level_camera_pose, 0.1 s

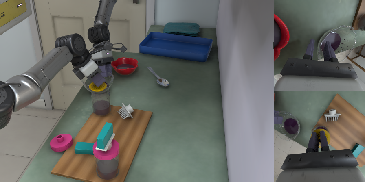R -141 541 953, 43 87 24, 49 0 -87, 10. L -142 639 1179, 15 90 -40, -41 -31 -86, 30. Base. Camera 690, 0 53 85, 100 1 0
R465635488543587524549500413010 L464660545515590460459469414030 B500500500

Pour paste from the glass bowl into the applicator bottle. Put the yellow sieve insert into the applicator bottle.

R466638489544587524549500413000
